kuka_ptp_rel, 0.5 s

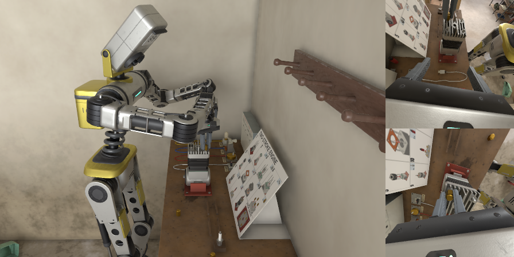R joints 82 6 -87 93 -98 92 137, 387 51 220, 0 0 -100, -78 -63 0, 17. L joints 4 55 9 107 -72 97 -68, 353 281 250, -1 -77 -64, -100 1 0, 90. Torso joints 483. Base. Camera 522 -1214 830, -14 91 -38, 99 15 1

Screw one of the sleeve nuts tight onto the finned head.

R: PTP_REL {A1 0.18, A2 0.06, A3 0.16, A4 0.12, A5 0.23, A6 0.22, A7 0.10}
R: GRIP(28.3)
